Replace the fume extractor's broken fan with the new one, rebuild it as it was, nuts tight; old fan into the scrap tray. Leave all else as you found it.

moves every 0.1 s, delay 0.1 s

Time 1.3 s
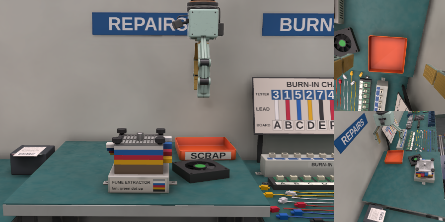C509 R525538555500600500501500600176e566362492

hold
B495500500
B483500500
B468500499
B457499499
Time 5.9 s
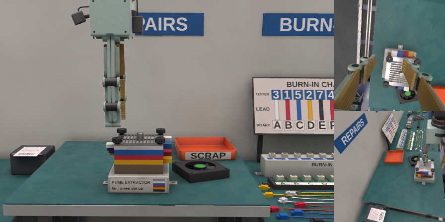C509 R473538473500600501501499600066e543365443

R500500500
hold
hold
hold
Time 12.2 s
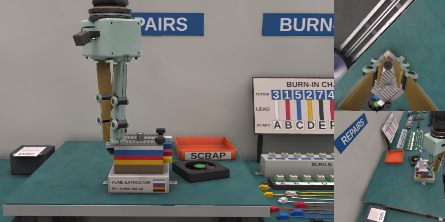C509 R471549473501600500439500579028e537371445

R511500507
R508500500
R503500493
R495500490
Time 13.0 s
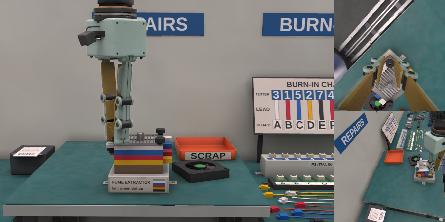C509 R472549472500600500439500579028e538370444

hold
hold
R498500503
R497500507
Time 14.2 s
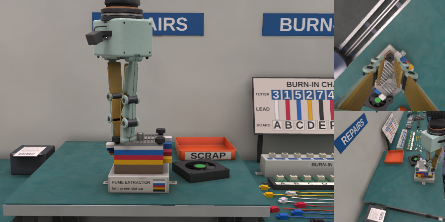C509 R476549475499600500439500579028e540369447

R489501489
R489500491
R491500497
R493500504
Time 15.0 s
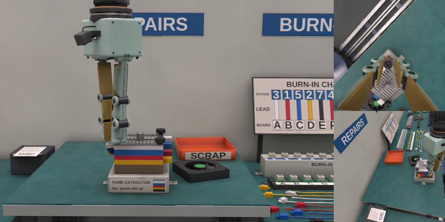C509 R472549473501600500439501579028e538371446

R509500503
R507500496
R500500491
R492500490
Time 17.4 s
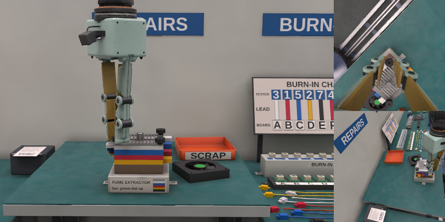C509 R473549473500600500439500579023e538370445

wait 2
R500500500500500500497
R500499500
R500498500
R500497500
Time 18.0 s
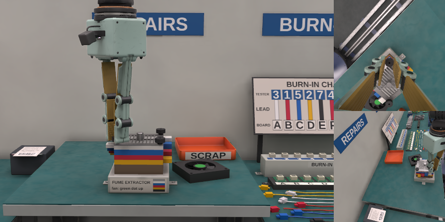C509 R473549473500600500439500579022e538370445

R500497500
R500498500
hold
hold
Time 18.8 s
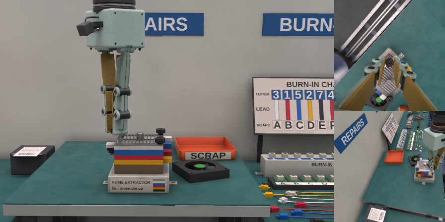C509 R472543473500600500443500582022e540368444

R458499503500516500500
R457505502500516500500
R463520502500516500500
R473533502500517501500
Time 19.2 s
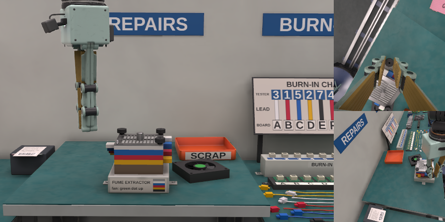C509 R455544474501600500463501593022e533375444

R486543501500517502500
R496545500501517502500
R500546500501516502500
R500544500501515502500
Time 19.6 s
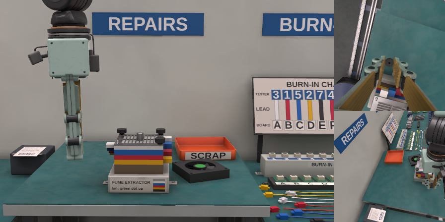C509 R449561475502600500488501599022e523388446

R501535500500510502500
R501525499
R501514500501501501500
R501509500
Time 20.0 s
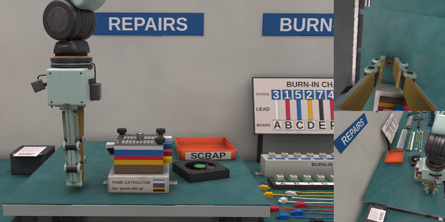C509 R449575475500600499500501600022e517398449

R500504500
hold
hold
R500500500500500500509
hold
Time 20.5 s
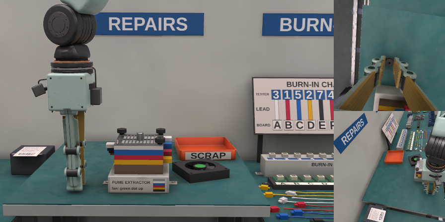C509 R449577475500600500500500600022e517399449

hold
hold
hold
hold
R500488500
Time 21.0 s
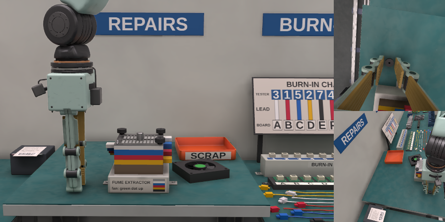C509 R449577475500600500500500600031e517399449

R500475500500502500500
R500460500500505500500
R500454500500506500500
R502449500499507500500
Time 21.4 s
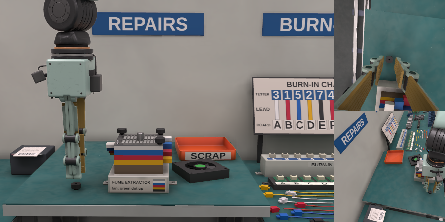C509 R449567475500600500503500600031e521392447

R506449500499507499500
R519459500499508499500
R534470498500508499500
R546484499500508499500
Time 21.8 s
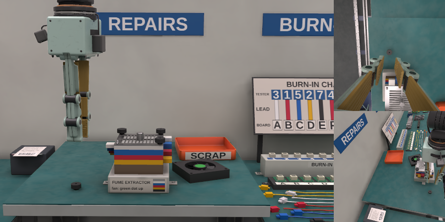C509 R453546475499600500514500599032e531378444

R551494498499507499500
R553501499499507499500
R553501498499507498500
R553500498500508498500
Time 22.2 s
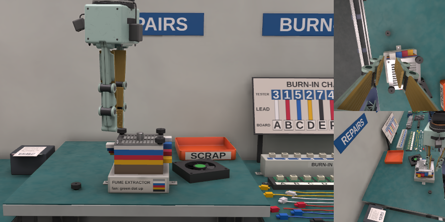C509 R474542474498600500525500597032e543366444

R551502498500507498500
R539509498499506497500
R524518500499505497500
R510519500
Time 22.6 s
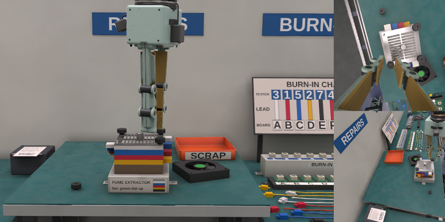C509 R494543473498600500535501594032e552359446

R503513499
R500505500
hold
R500500500
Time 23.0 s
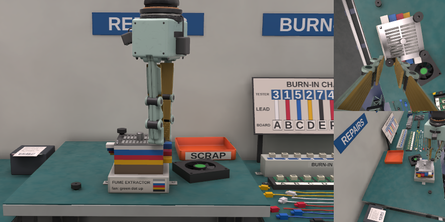C509 R497549473500600500537500593032e549362448

hold
R500501500
hold
R500500500500500500484
hold
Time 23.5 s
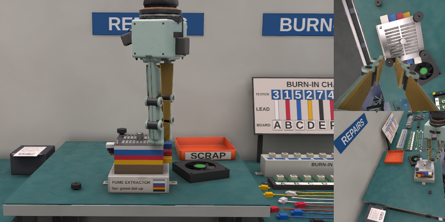C509 R497549473500600500537500593032e549362448

hold
hold
hold
hold
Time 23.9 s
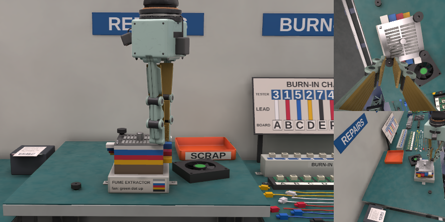C509 R497549473500600500537500593021e549362448

R500500500500500500493
R500500500500500500504
R500500500500492500500
R500500500500477500500
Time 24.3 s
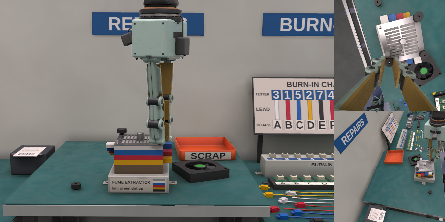C509 R497549473500600500537500593020e549362448

R500500500500466500500
R500500500500463500500
R500500500500463500500
R500500500500463500500
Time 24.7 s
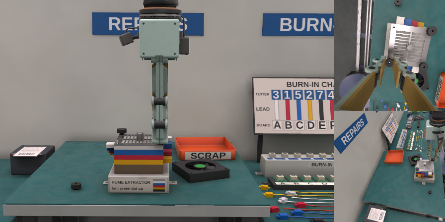C509 R497549473500600500495500600020e549362448

R500500500500472500510
R500500500500486500507
hold
hold
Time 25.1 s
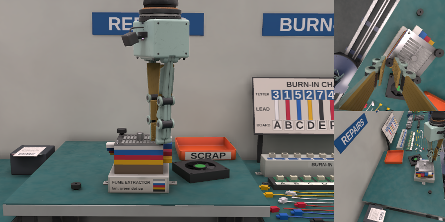C509 R497549473500600500456500590023e549362448

R497500499
R492500496
R490501496
R493500501
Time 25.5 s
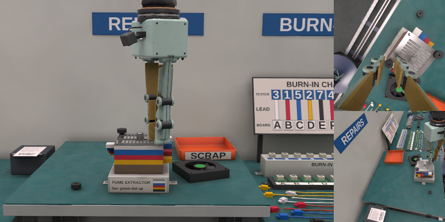C509 R495549472500600500456500590028e548362447

R500500505
R508499507
R513500509
R514500509
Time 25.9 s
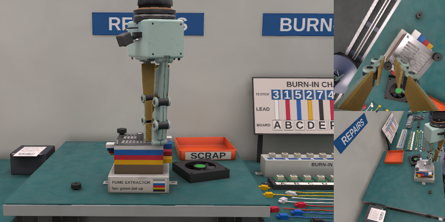C509 R495549473501600500456501590028e548363448

R511500505
R509500498
R502500493
R493499492
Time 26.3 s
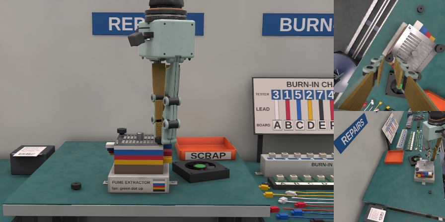C509 R500550475500600499456500590028e550361449

R488499492
R486499491
R488500495
R492500502
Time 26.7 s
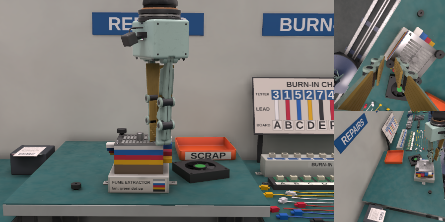C509 R496549472500600500456500590028e548362446

R499500507
R506500509
R512499508
R514499509
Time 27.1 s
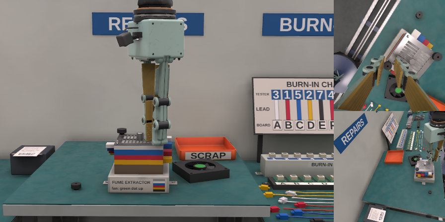C509 R495549473501600500456501590028e547363448

R512500505
R508500498
R502500493
R494499491
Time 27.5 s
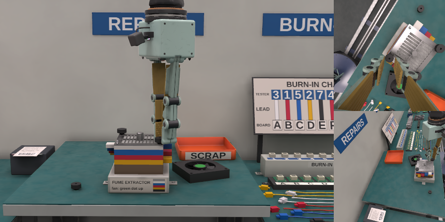C509 R500549475500600499456500590028e550361449

R488499492
R486499491
R488499495
R492499502
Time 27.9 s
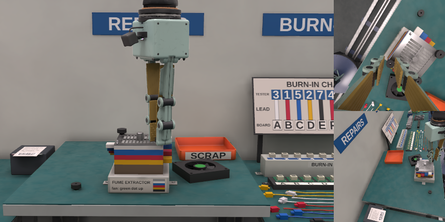C509 R496549472500600500456500590028e548362446

R498499507
R506500508
R512500509
R514500509
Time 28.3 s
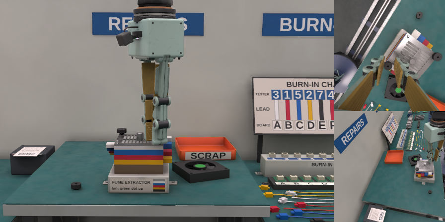C509 R495549473501600500456501590028e548363447

R512501505
R508501498
R502500493
R493499491
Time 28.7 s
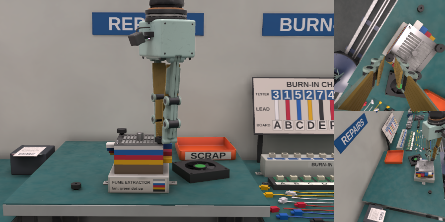C509 R500549475500600499456500590028e550361449

R488500492
R486500491
R489500493
R495500495
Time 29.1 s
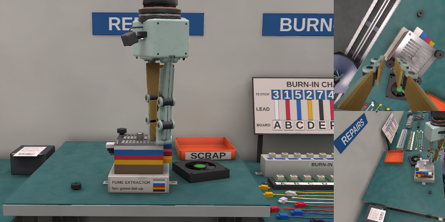C509 R496549472500600500456500590028e548362446

hold
hold
hold
R499500503
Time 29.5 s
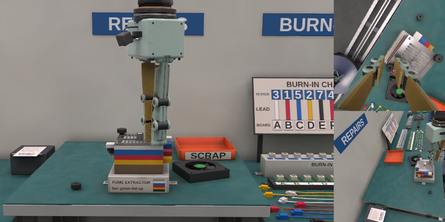C509 R494549471500600501456499590028e547362446

R499500507
R503500510
R510500508
R513500509
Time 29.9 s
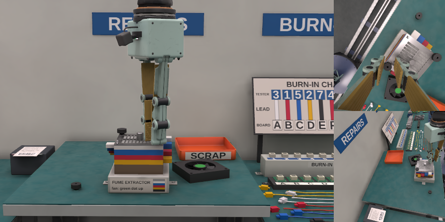C509 R494549473500600500456501590028e548363447

R513500507
R510500502
R506500495
R498499492
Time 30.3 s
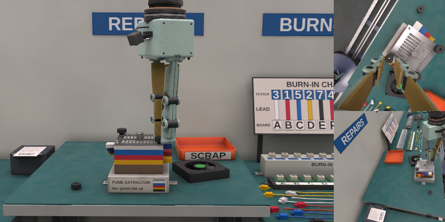C509 R499549475500600499456501590028e550361449

R490499492
R487500492
R487500492
R490500499
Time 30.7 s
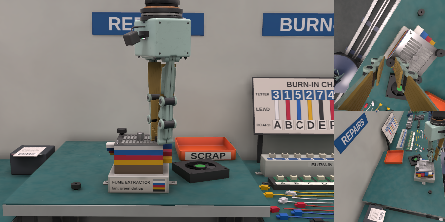C509 R496549472500600500456500590028e549362447

R495500506
R502500509
R510500508
R513500508
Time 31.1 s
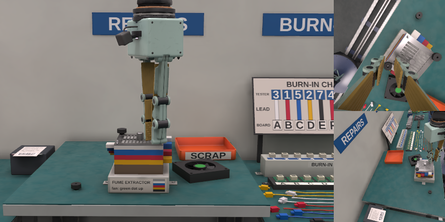C509 R494549473501600500456501590028e548363447

R513500507
R509500501
R506500494
R498500492
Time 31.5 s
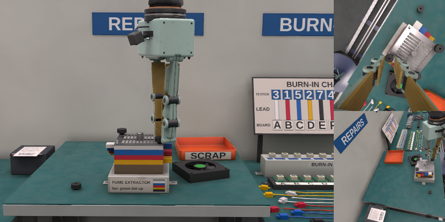C509 R500549475500600499456500590028e550361449

R491500494
R492500497
R495500501
hold
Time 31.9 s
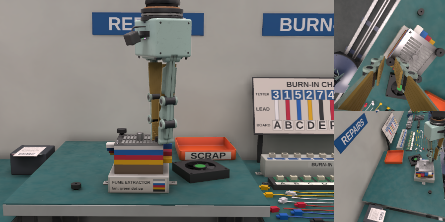C509 R497549473500600500456500590028e549361447

hold
hold
hold
R500500500500500500491
hold
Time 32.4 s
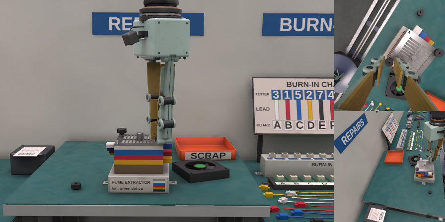C509 R497549473500600500456500590028e549362448

hold
hold
hold
hold
